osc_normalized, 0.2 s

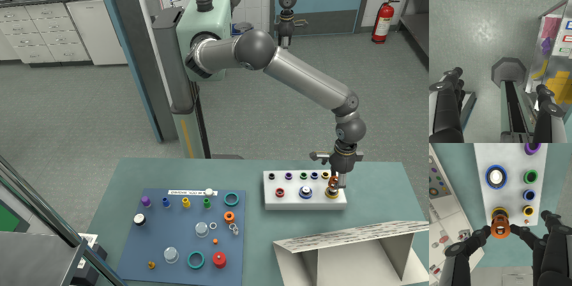R 535 -533 130, 0 1 -100, -7 100 1, 30, tips 0 -25 145, 23 77 145, 0 23 146, -23 86 142. L 381 155 236, 0 0 -100, 0 -100 0, 126, tips 0 76 145, 23 -74 147, 0 -74 147, -23 -74 147. Base. Camera 312 -1157 945, -19 68 -71, 98 14 -12

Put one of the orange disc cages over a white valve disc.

[0.011, -0.005, -0.009, 0.003, -0.041, 0.000, 0.75, 0.000, 0.000, 0.000, 0.000, 0.000, 0.000, 0.000, 0.000, 0.000, 0.000, 0.000, 0.000, 0.000, 0.000, 0.000, 0.000, 0.000, 0.000, -1.00, 0.000, 0.000, 0.000, 0.000, 0.000, 0.000, 0.000, 0.000, 0.000, 0.000, 0.000, 0.000, 0.000, 0.000, 0.000]
